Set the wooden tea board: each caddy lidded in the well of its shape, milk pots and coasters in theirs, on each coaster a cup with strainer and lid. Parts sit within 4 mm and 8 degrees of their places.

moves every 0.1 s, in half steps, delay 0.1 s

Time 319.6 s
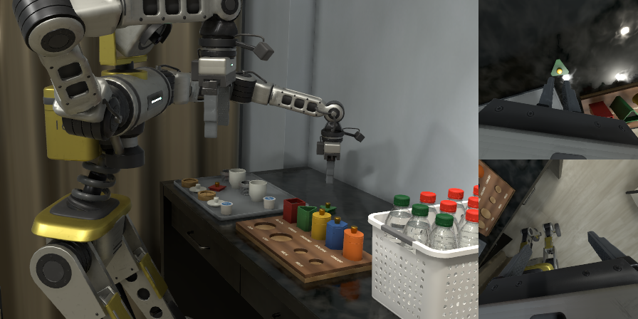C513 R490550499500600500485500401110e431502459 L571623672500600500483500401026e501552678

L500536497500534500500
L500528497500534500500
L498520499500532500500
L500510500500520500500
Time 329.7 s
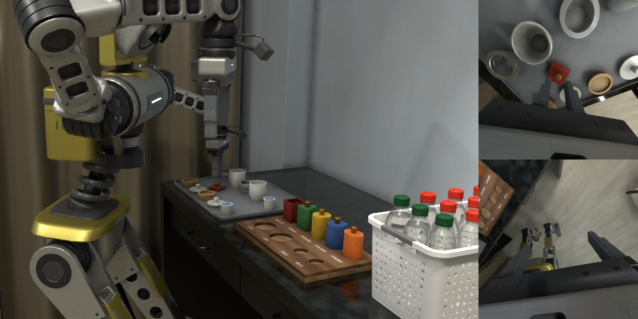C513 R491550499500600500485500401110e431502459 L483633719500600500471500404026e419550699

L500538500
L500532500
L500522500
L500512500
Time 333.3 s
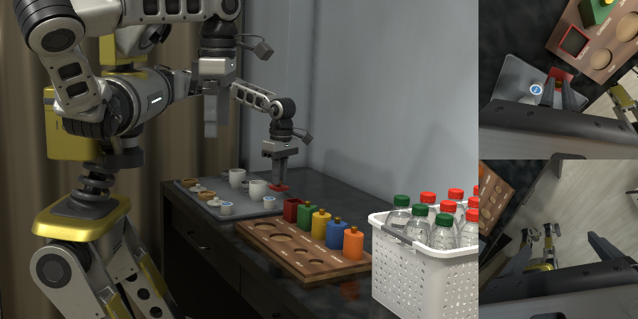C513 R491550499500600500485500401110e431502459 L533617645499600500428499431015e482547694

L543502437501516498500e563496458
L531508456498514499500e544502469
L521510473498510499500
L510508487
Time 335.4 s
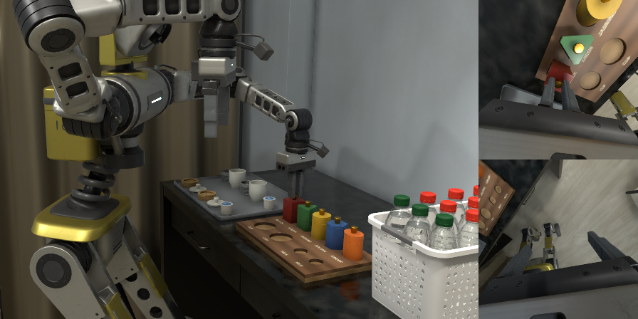C513 R491550499500600500485500401110e431502459 L541622634500600500422500438015e494548686

hold
hold
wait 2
L496480502
L488462506
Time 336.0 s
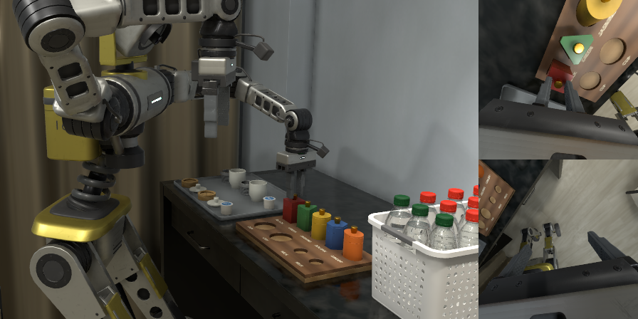C513 R491550499500600500485500401110e431502459 L541622634500600500422500438026e493548686

L464464518500502500500
L437476532500506500500
L417490542500510500500
L406502546502512501523
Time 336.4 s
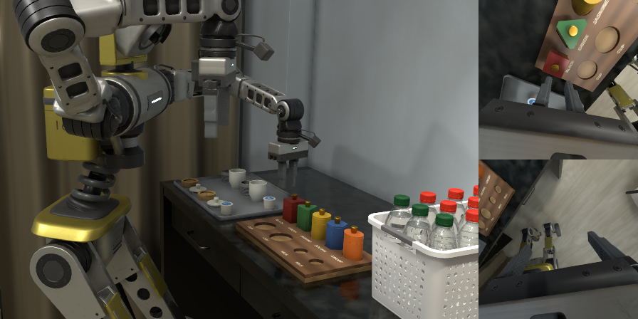C513 R491550499500600500485500401110e431502459 L531615639501600500420500440026e482547694

L402510548502514501500
L402512548499514502500
L402518548499514502500
L406526546502512501500
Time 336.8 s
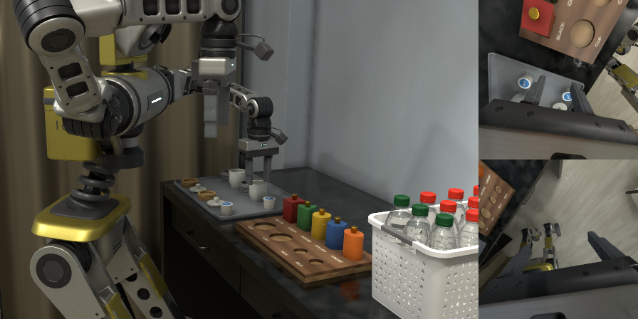C513 R491550499500600500485500401110e431502459 L510617649501600500414500448049e458548702

L419536539502512501500e403502508
L437542530499512502500e426504501
L463542519499512502500
L483538509500510500500
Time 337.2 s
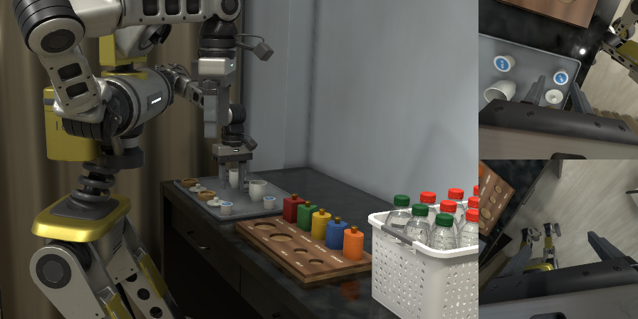C513 R490550499500600500485500401110e431502459 L494625657500600500410500457049e443548703

L493522502
L499506502
L500500500
hold
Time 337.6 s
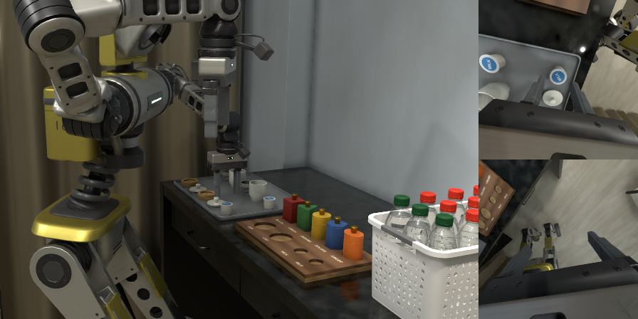C513 R491550499500600500485500401110e431502459 L492629658500600500408500460049e443548703

L500500500
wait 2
L500512500
L500526500
L500536500
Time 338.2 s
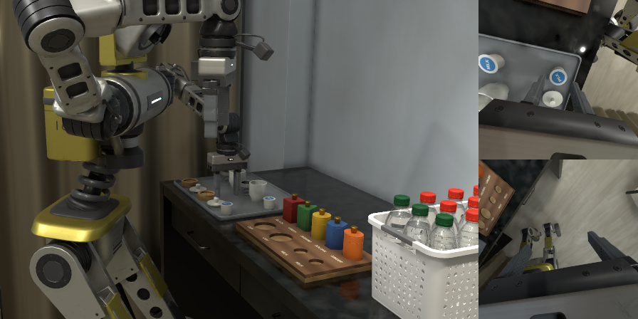C513 R491550499500600500485500401110e431502459 L492633658500600500408500460049e444548704

L500538500
L500532500
L500522500
L500512500
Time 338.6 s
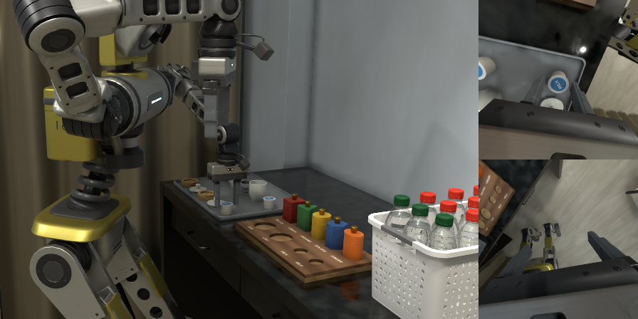C513 R491550499500600500485500401110e431502459 L492638658500600500408500460049e449548703

L500506500
hold
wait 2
L500500500500500500486
hold
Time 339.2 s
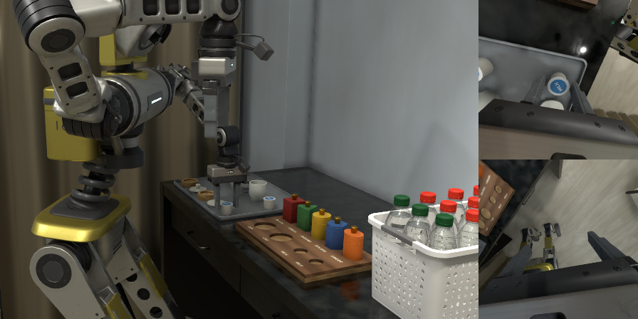C513 R491550499500600500485500401110e431502459 L492639658500600500408500460049e449548703

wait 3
L500500500500500500496
hold
hold
L500486500
L502470494
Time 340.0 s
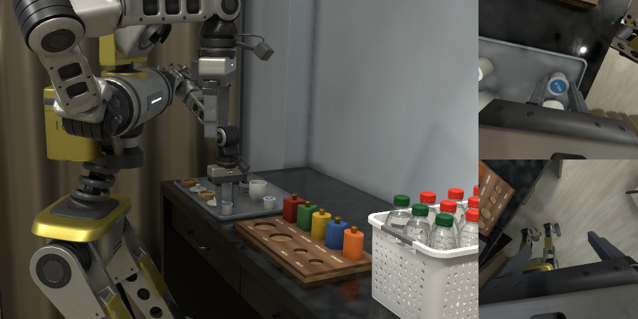C513 R491550499500600500485500401110e431502459 L492639658500600500408500460038e449548703

L514462475500504500500
L528464454502510501500
L541472431502514501500
L549484417500516500500
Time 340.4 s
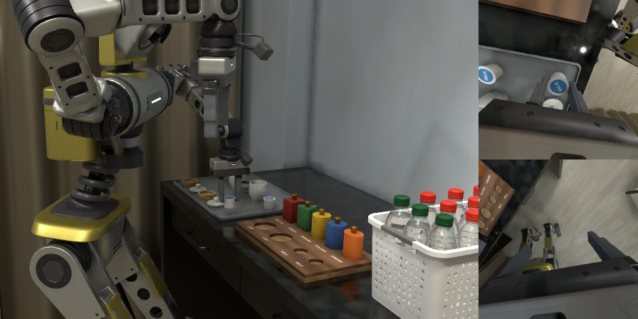C513 R490550499500600500485500401110e431502459 L497631651500600500407500464038e458549702

L552492409498518499500e625504462
L554496408498518499500e624502447
L552498409500518500500e617502436
L551498408500518500500e606504428
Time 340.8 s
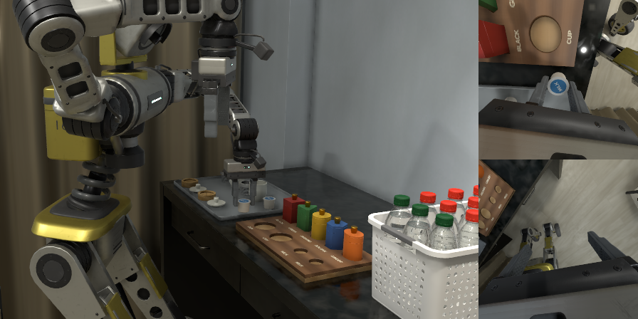C513 R491550499500600500485500401110e431502459 L508630631500600500403500477038e485550692

L554498408498518499500e593502425
L552498409498518499500e582502420
L552498409500518500500
L552498409500518500500
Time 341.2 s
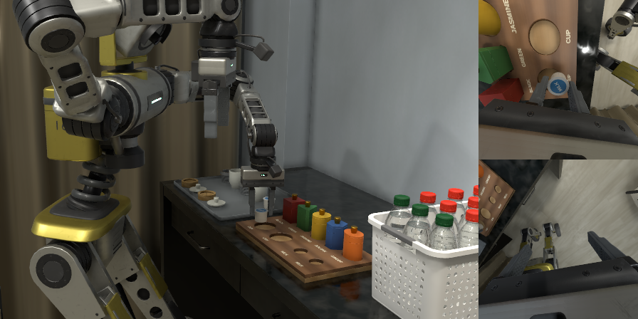C513 R491550499500600500485500401110e431502459 L520629611500600501400500490038e504550674

L552498409498518499500
L552498409498518499500
L552498409498518499500
L552500409498518499500
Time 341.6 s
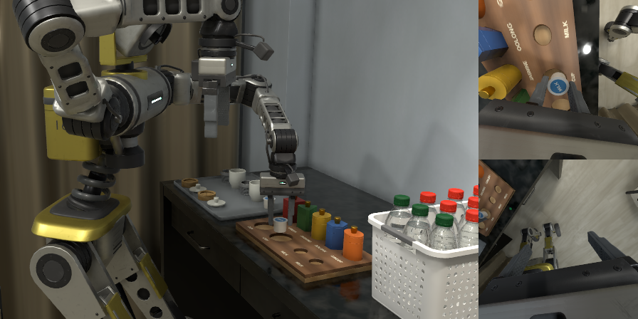C513 R491550499500600500485500401110e431502459 L531629591500600501400500504038e515552655

L552500409498518499500
L551500411498518499500
L545504421500518500500
L538506434500518500500
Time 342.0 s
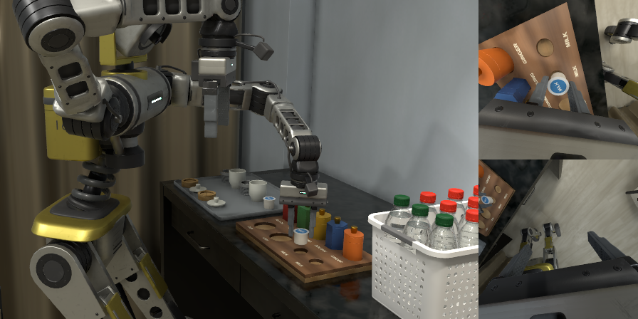C513 R491550499500600500485500401110e431502459 L542629572499600500402499517038e519555635

L528510454498514499500
L519514472500510497500
L510510487500506497500
hold
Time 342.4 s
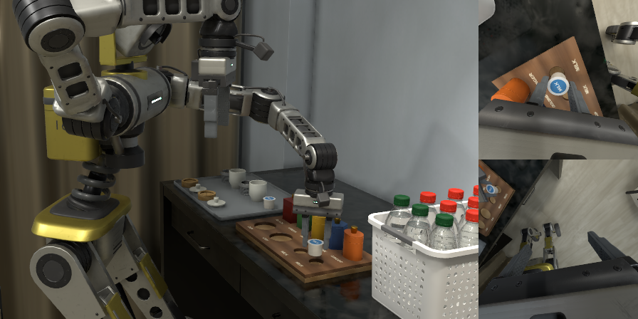C513 R491550499500600500485500401110e431502459 L548632562500600500404500527038e519557626

L502500501
L502500501500500500500
hold
hold
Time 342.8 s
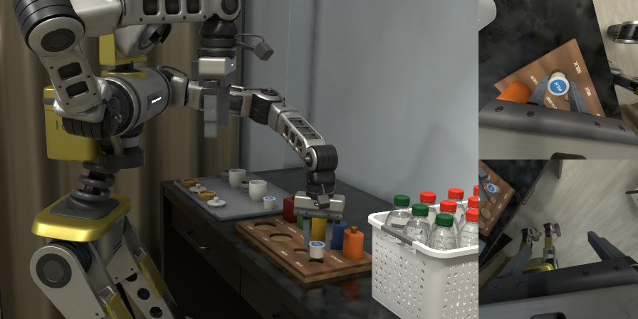C513 R491550499500600500485500401110e431502459 L548632562500600500404500527038e519557626

L500506500
L501512498
L501516498
L500514500
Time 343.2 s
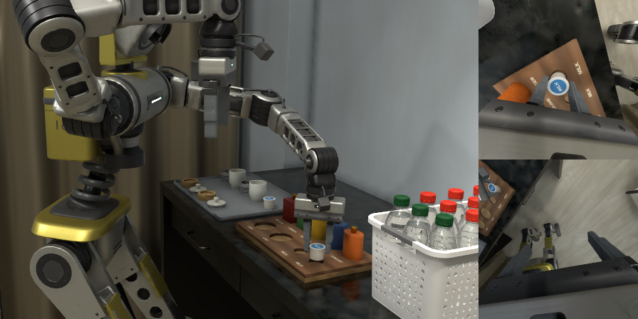C513 R491550499500600500485500401110e431502459 L548634562500600500404500527038e519558625

L500514500
L500514500
L500512500
L500508500
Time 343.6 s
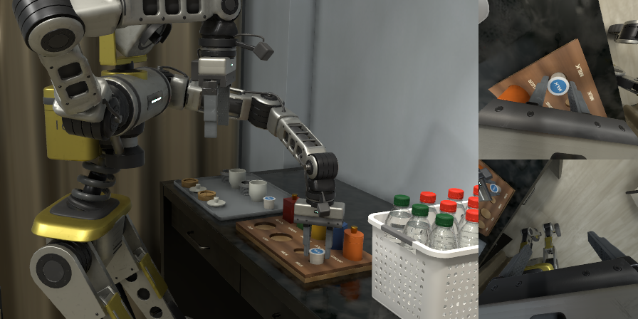C513 R491550499500600500485500401110e431502459 L548637562500600500404500527038e518560624

L500504500
hold
hold
L500500500500500500511
hold
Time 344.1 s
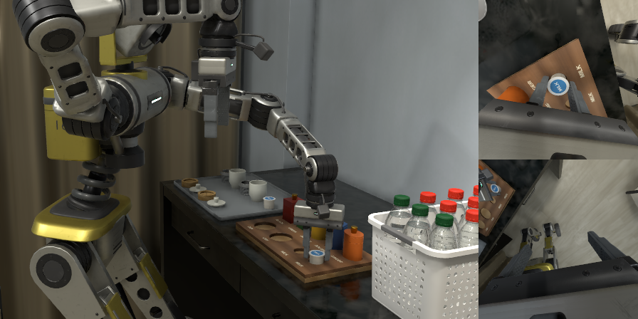C513 R491550499500600500485500401110e431502459 L548637562500600500404500527038e518560624

hold
hold
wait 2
L500480500
L500458500
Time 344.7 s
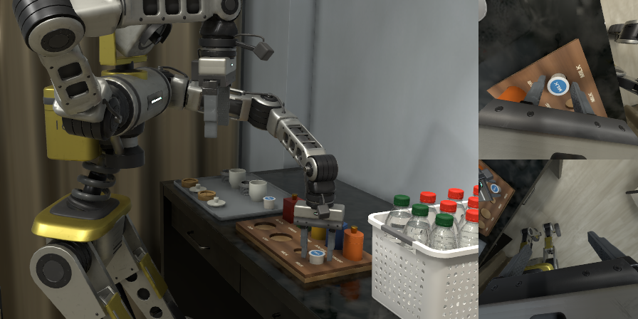C513 R491550499500600500485500401110e431502459 L548636562500600500404500527049e518560625

L500438503500498500500
L499430512500496500500
L495430536500494500500e505452546
L487438563502492501500
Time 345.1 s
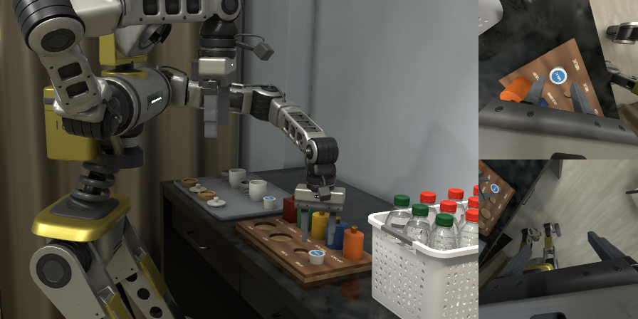C513 R491550499500600500485500401110e431502459 L548623564500600500403501526049e520551631

L482458585502490501500
L481476597500492500500
L480490601499492502500
L480496601500492503500
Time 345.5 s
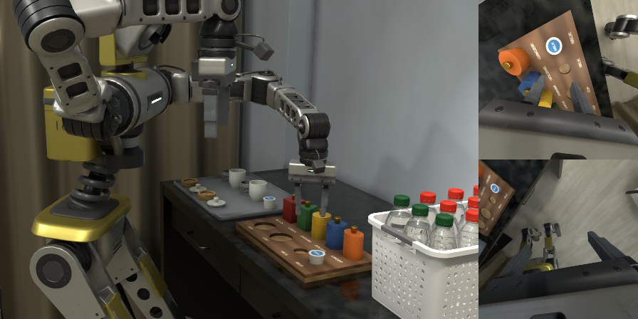C513 R491550499500600500485500401110e431502459 L544615583501600500402501520049e516546651

L480500601502492501500
L480500601502490501500
L480500601502490501500
L480500601500492500500
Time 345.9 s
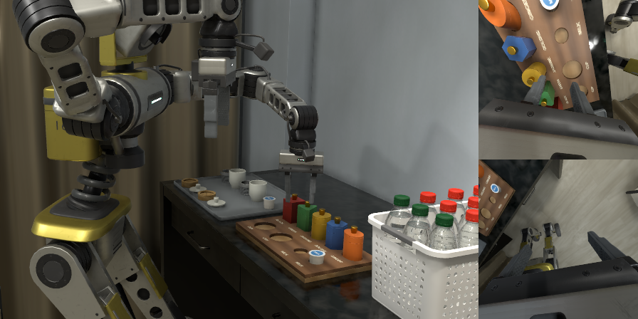C513 R491550499500600500485500401110e431502459 L540615605500600500401500512049e507545671

L480500601500492500500
L480500601502492501500e435496571
L480500601502492501500e430494565
L479498600500492500500e425496561
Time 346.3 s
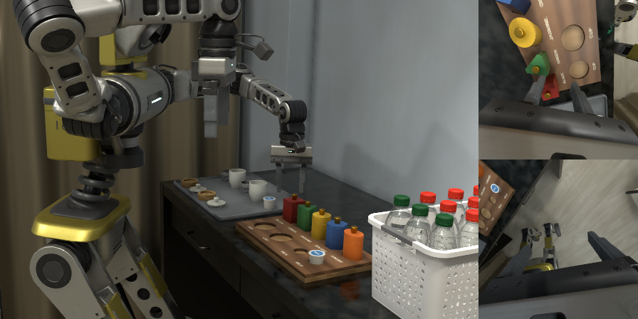C513 R491550499500600500485500401110e431502459 L535614627500600500400500507049e493545687

L479498600500492500500
L481498599502492501500
L481502599502490501500
L481504599502490501500
